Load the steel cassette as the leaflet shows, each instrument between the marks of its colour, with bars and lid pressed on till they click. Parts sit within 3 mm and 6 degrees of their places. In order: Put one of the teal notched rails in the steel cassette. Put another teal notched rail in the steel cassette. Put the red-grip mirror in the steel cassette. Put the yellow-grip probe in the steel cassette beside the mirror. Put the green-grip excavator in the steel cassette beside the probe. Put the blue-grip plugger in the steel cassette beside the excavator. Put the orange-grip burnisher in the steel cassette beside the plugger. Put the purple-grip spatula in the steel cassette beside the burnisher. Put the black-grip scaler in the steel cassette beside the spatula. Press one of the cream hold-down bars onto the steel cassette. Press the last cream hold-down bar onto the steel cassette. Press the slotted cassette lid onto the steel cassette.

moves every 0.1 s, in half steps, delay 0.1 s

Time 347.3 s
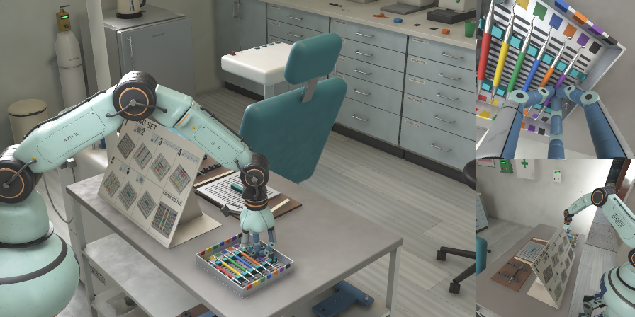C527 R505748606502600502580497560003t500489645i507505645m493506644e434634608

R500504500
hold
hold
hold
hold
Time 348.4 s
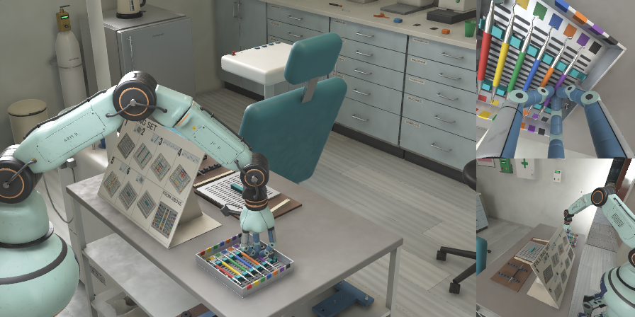C527 R505748606502600502580497560005t500488645i508505645m492506645e434634608

Rt500496501i506503502m493502502
Rt500497501m496501501
R500498500t500497501i501500500m499500500
R500494500
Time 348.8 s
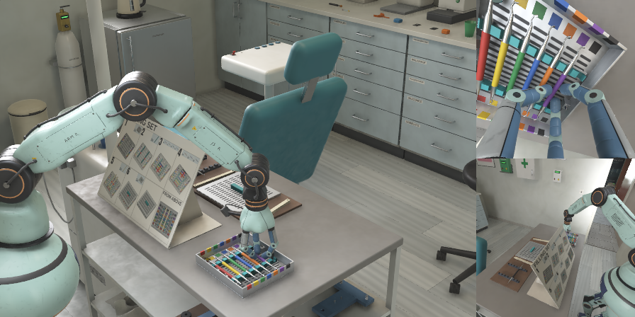C527 R505748607502600502580497560016t500485646i514509647m485508647e434634608

Rt500497501
hold
Rt500498501
hold
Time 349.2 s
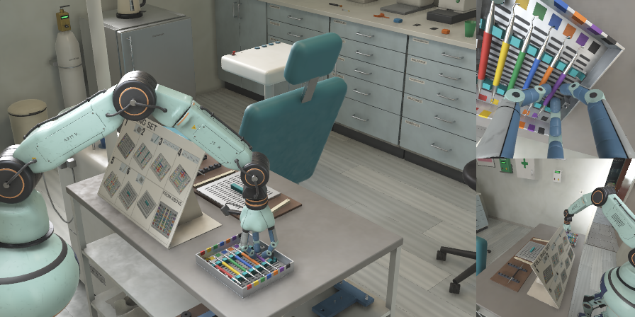C527 R505747607502600502580497560017t500483647i514508647m486508646e434634608

R498498499
R499488502
R499474508501500498500t500499501
R499464534502500494500t500501500
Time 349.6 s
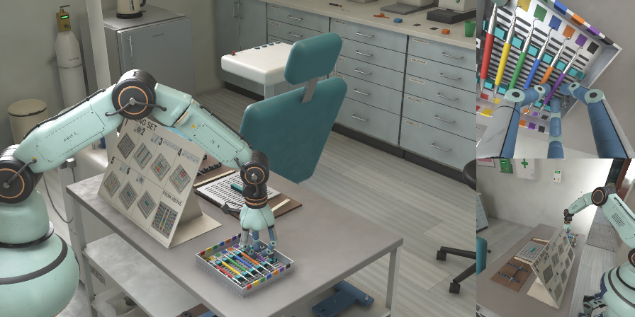C527 R505746607502600502580497560018t500482647i514508647m486508646e434633608

R500460566504500491500t500502499
R499462590505500487500
R497466600506500485500
R496470602508498486500
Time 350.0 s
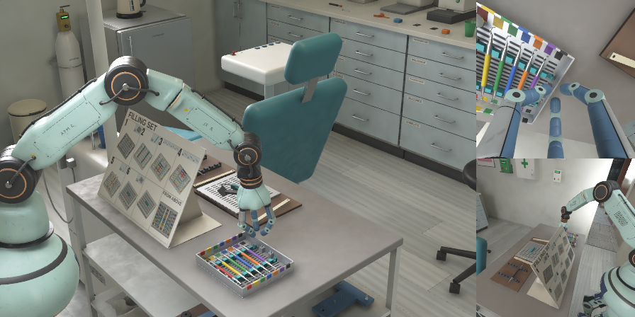C527 R505737622510599505579489560017t500484647i514508647m486508646e428626614

R498470604508498486500
R496472602506500485500
R493474605508500486500
R489476605508500486500
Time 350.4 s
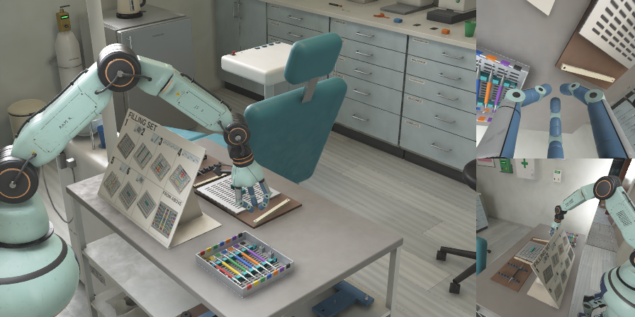C527 R504731645521597509577478560017t500484647i514508647m486508646e422621623

R484478606507498488500
R477482603508498490500
R469488602507498492500
R460494596507498494500
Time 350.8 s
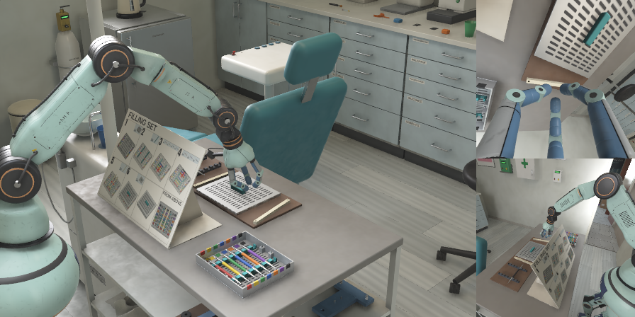C527 R500726668529594515574468559017t500484647i514508647m486508646e416618632

R453500593506498496500
R444508588506498500500
R437514585505498504500
R435514582505498504500
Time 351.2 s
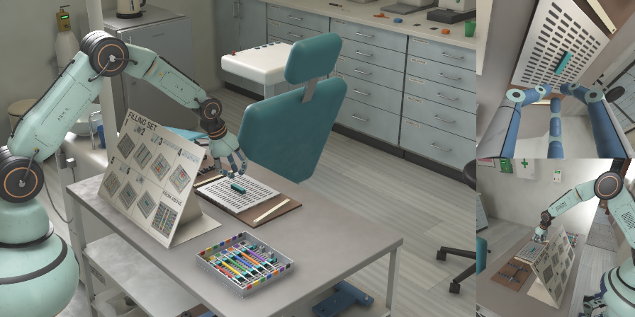C527 R488727689530593519573464558017t500484647i514508647m486508646e411617640

R435514584504498506500
R435516584502498507500
R436516586499498508500
R440514586497498507500
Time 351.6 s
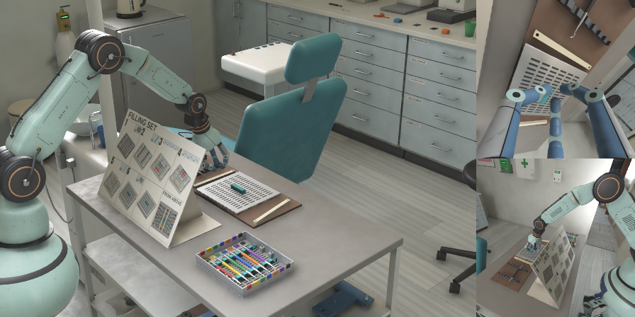C527 R474730707526594520574467559017t500484647i514508647m486508646e406618649

R441514589495498507500
R443516591494498509500
R443516589494498510500
R451518580494500509500
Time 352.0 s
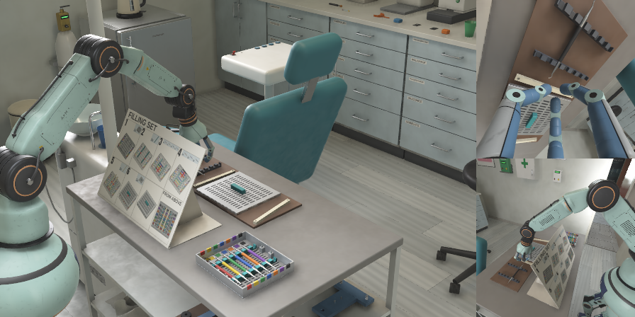C527 R461734727520597517575474561017t500484647i514508647m486508646e402624660

R458522569494500509500
R471524547
R485524522499500502500
R495518507
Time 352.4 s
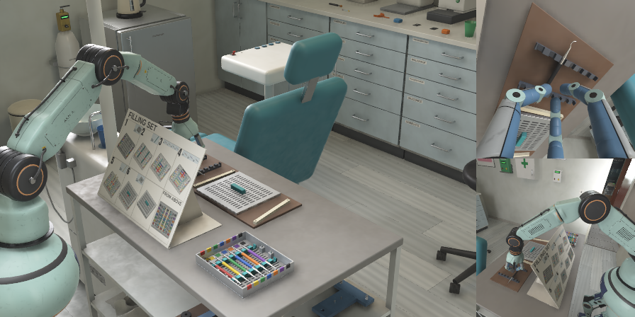C527 R452739740516598513576480562017t500484647i514508647m486508646e400633669

R499512502
R499506502
R500504500
hold
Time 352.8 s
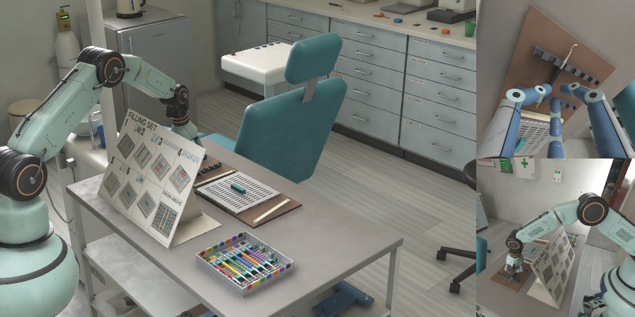C527 R452741740516598513576480562017t500484647i514508647m486508646e401635671

R500502500
R500502500
hold
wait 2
R501512498500502500500
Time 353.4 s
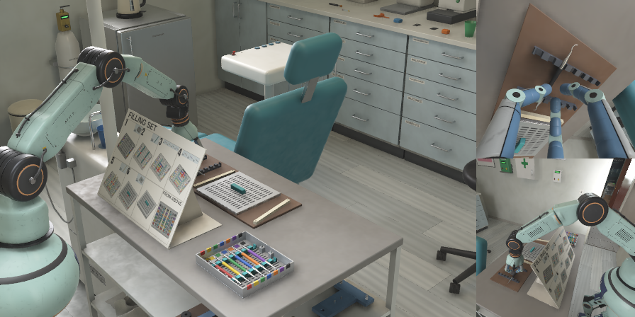C527 R452741740516598513576480562017t500484647i514508647m486508646e401635671

R499522497498504499500
R499524497
R500520500500502500500
R500514500
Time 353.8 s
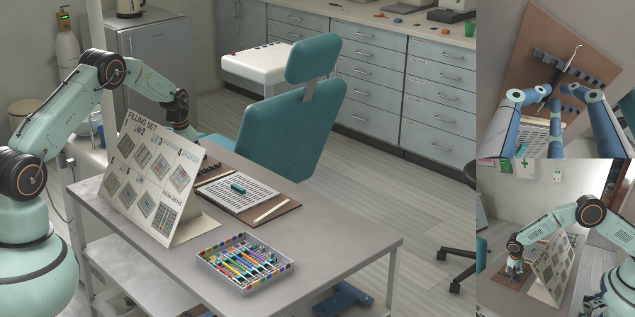C527 R452745740516598512577480561017t500484647i514508647m486508646e401637672

R500508500
hold
R500502500
hold
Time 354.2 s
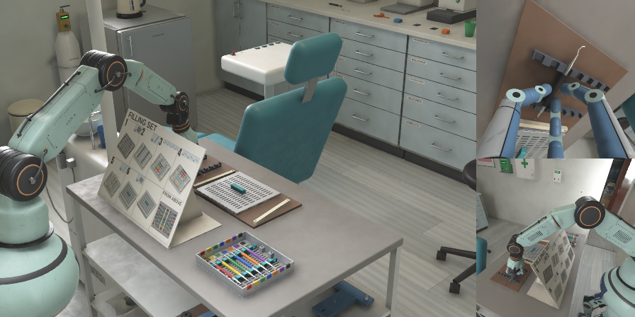C527 R452747740516598512577480560017t500484647i514508647m486508646e401638672

R500502500t500505500i496498500m504498500
hold
Rt500502500i498499500m502499500
Rt500502498i497498498m503498498
Rt500506496i493495495m507495495
